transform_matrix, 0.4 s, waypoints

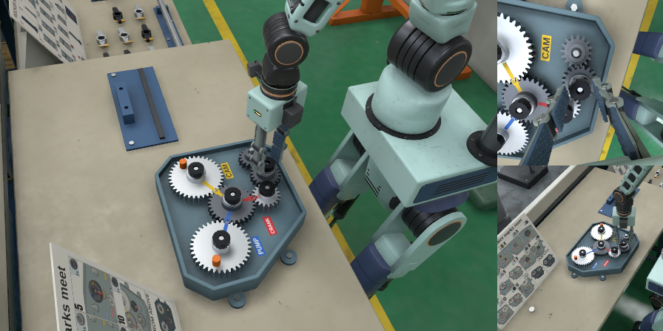R 299 -32 101, 0 0 -100, -91 -41 1, 40. Base. Camera 605 551 828, -27 -60 -75, -94 34 7
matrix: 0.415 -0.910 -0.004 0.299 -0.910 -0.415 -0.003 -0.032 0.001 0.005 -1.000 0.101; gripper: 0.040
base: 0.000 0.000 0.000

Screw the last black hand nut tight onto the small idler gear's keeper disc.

matrix: 0.415 -0.910 -0.002 0.299 -0.910 -0.415 -0.003 -0.032 0.001 0.003 -1.000 0.101; gripper: 0.018
